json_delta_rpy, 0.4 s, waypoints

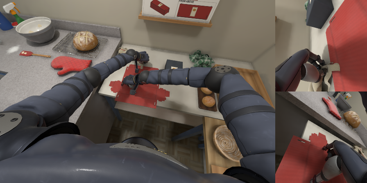R 479 168 17, 4 6 -100, 30 95 7, 66, tips 14 -8 124, 16 103 125, 6 43 75, -10 40 66, -22 39 60. L 755 124 21, 50 23 -84, -46 89 -3, 0, tips 23 -42 122, 26 -57 126, 5 -43 120, -10 -43 56, -22 -42 51. Base. Camera 111 15 636, 50 12 -86, 23 -97 0

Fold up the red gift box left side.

{"right": {"position": {"x": 0.8, "y": -0.6, "z": -9.8}, "rotation": {"roll": 1.2, "pitch": 0.1, "yaw": -0.3}, "grip": 0.69, "thumb": {"thumb_x": 8.2, "thumb_y": 0.4, "thumb_z": 0.0}, "index": {"index_x": 0.0, "index_y": 2.3, "index_z": -1.3}, "middle": {"middle_x": 0.2, "middle_y": 0.3, "middle_z": 0.3}, "ring": {"ring_x": 0.0, "ring_y": 0.0, "ring_z": -0.1}, "little": {"little_x": 0.2, "little_y": 0.1, "little_z": 0.0}}, "left": {"position": {"x": 6.3, "y": 1.9, "z": -3.0}, "rotation": {"roll": 0.1, "pitch": -0.8, "yaw": 0.2}, "thumb": {"thumb_x": -3.1, "thumb_y": -28.6, "thumb_z": -14.8}, "index": {"index_x": -6.0, "index_y": 19.7, "index_z": -8.6}, "middle": {"middle_x": -0.8, "middle_y": 5.9, "middle_z": -3.7}, "ring": {"ring_x": -0.2, "ring_y": 0.5, "ring_z": -0.2}, "little": {"little_x": 0.4, "little_y": 0.0, "little_z": -0.1}}}
